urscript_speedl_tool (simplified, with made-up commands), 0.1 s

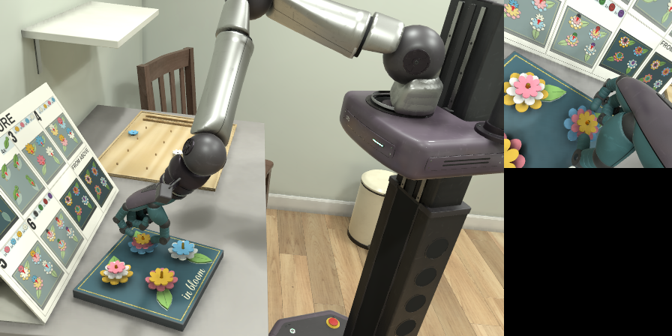R -156 568 701, 1 100 -7, -96 3 29, 22, tips 17 21 107, 17 73 108, 6 44 74, -10 40 66, -21 39 59. Base. Camera 1429, 5 48 88, 99 -11 0

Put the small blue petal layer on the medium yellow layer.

speedl(in_tool([-0.002, 0.003, -0.071, 0.00, 0.00, 0.00]), a=5)
rq_move(197)
set_thumb([0.000, 0.000, 0.000])
set_index([0.000, 0.000, 0.000])
set_middle([0.000, 0.000, 0.000])
set_ring([0.000, 0.000, 0.000])
set_little([0.000, 0.000, 0.000])
set_base([0.000, 0.000, 0.00])
